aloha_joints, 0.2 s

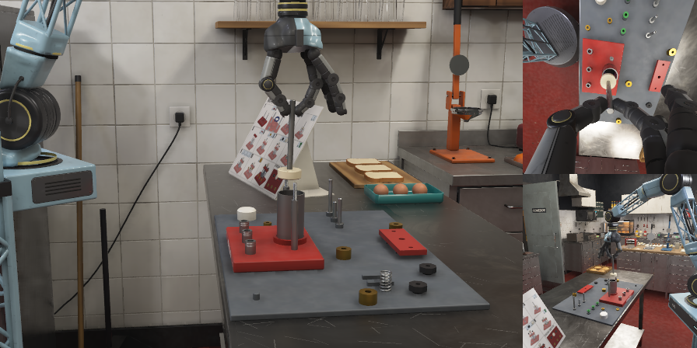R joints 43 16 -12 99 3 65 -26, 433 -487 326, 0 -1 -100, 87 -49 1, 5, tips 0 -15 175, 30 95 177, 0 13 178, -30 94 176. Torso joints 528. Base. Camera -505 -1506 465, 63 75 -20, 77 -64 0
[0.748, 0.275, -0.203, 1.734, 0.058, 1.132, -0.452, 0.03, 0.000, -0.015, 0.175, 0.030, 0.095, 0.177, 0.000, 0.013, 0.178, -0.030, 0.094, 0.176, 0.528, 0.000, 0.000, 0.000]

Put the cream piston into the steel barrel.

[0.742, 0.279, -0.199, 1.760, 0.063, 1.103, -0.446, 0.00, 0.000, 0.002, 0.167, 0.030, 0.095, 0.177, 0.000, -0.015, 0.164, -0.030, 0.094, 0.176, 0.528, 0.000, 0.000, 0.000]
